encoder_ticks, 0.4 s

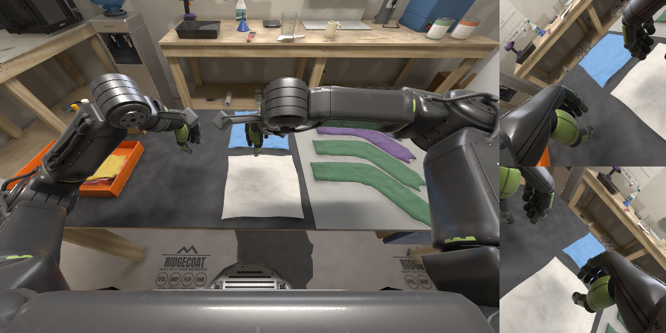R joints 94 27 -83 120 -119 87 -103, 434 -11 153, 1 1 -100, 97 26 1, 25, tips 15 27 125, 21 67 125, 4 67 126, -13 67 122, -28 70 109. L joints 58 43 -39 127 55 -102 46, 443 167 153, 1 0 -100, -97 23 -1, 26, tips 15 -26 124, 21 -68 125, 4 -68 125, -13 -68 122, -27 -70 110. Torso joints 354. Base. Head 0 52. Camera 98 1 496, 61 0 -79, 0 -100 0
3117,2360,1106,3414,691,3041,880,25,15,27,125,21,67,125,4,67,126,-13,67,122,-28,70,109,2712,2542,1604,3498,2670,887,2573,26,15,-26,124,21,-68,125,4,-68,125,-13,-68,122,-27,-70,110,354,0,0,2048,2048,2640

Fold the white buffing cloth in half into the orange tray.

3101,2403,1097,3448,676,3032,880,96,15,-11,124,21,106,124,4,106,126,-13,103,122,-28,100,104,2706,2510,1573,3509,2633,879,2603,96,15,12,124,21,-105,124,4,-107,126,-13,-106,122,-27,-100,104,354,0,0,2048,2049,2640
